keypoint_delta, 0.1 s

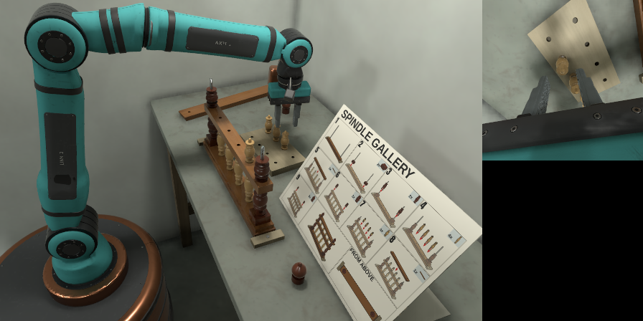R 132 602 958, 0 100 0, -99 0 -12, 41. Camera 718, 0 61 79, 100 0 0

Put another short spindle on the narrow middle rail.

R500505500500500500500501500
